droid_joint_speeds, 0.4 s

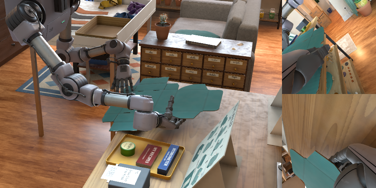R joints 42 12 52 77 -76 80, 685 -166 929, 19 95 26, 37 18 -91, 96, tips 15 -12 123, 26 105 124, 5 106 125, -16 106 122, -40 102 103. L joints -14 5 126 46 -89 -68, 343 162 795, 17 -10 -98, -22 96 -14, 30, tips 56 -104 74, 30 -143 97, 5 -154 101, -20 -144 97, -44 -120 89. Torso joints 440. Base. Camera 934 -1672 1781, -23 86 -46, 96 27 2

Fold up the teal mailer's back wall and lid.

[0.02, -0.19, 0.01, -0.17, 0.11, 0.05, 0.00, 0.000, 0.000, 0.000, 0.000, 0.000, 0.000, 0.000, 0.000, 0.000, 0.000, 0.000, 0.000, 0.000, 0.000, 0.000, 0.00, 0.00, 0.00, 0.00, 0.00, 0.00, 0.69, 0.000, 0.000, 0.000, 0.000, 0.000, 0.000, 0.000, -0.001, 0.001, 0.000, -0.003, 0.000, 0.000, 0.000, 0.000, 0.000, 0.000, 0.000, 0.000]
